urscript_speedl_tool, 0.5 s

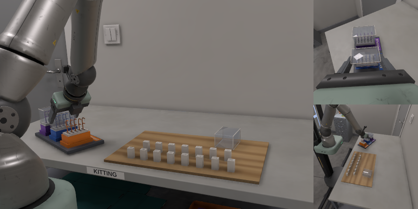R -323 271 1020, -47 70 53, 75 0 66, 78. Base. Camera 359, -1 23 97, 100 5 0

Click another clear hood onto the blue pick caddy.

speedl(in_tool([-0.001, -0.001, 0.000, 0.00, 0.01, 0.00]), a=5)
rq_move(87)
set_base([0.000, 0.000, 0.000])
